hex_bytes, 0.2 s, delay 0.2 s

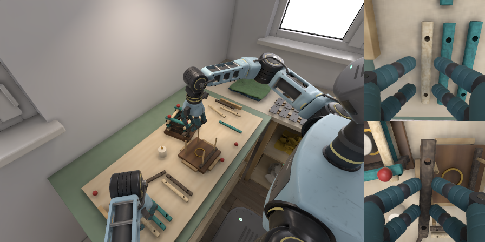R 43 527 532, 0 100 1, 77 1 -63, 8, tips 19 -10 130, 19 15 131, -19 13 131, -19 -12 131. L -134 623 201, 0 100 0, 63 0 77, 19, tips 18 18 131, 19 -17 131, -19 -18 131, -19 17 131. Base. Camera 681, 0 69 73, 100 1 0

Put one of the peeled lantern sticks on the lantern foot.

7B682E8527ED7ED7ECFFF8008008008008008008008008008008008007F97E8839800800800D4A800800800800800800800800800800800800800800800
